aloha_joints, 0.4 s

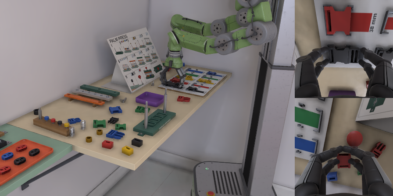R joints 37 -29 79 44 49 -122 12, 391 -390 46, 2 14 -99, 100 -10 0, 0, tips 18 -8 142, 18 4 140, -18 15 145, -18 -16 145. L joints -39 -21 73 41 37 -113 52, 394 -53 27, 0 0 -100, -92 40 0, 82, tips 18 50 147, 18 -48 146, -18 -48 146, -18 50 147. Torso joints 749. Base. Camera 412 1773 657, 6 -93 -37, -100 -8 4
[-0.673, -0.375, 1.270, 0.720, 0.646, -1.966, 0.905, 0.65, 0.018, 0.050, 0.147, 0.018, -0.048, 0.146, -0.018, -0.048, 0.146, -0.018, 0.050, 0.147, 0.637, -0.502, 1.386, 0.764, 0.854, -2.123, 0.203, 0.00, 0.018, -0.008, 0.142, 0.018, 0.004, 0.140, -0.018, 0.015, 0.145, -0.018, -0.016, 0.145, 0.749, 0.000, 0.000, 0.000]

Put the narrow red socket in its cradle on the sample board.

[-0.635, -0.475, 1.395, 0.775, 0.722, -2.068, 1.070, 0.51, 0.018, 0.039, 0.147, 0.018, -0.042, 0.147, -0.018, -0.042, 0.147, -0.018, 0.044, 0.147, 0.302, -0.629, 1.476, 0.860, 0.820, -2.165, 0.190, 0.12, 0.018, -0.017, 0.145, 0.018, 0.016, 0.145, -0.018, 0.013, 0.145, -0.018, -0.015, 0.145, 0.747, 0.000, 0.000, 0.000]
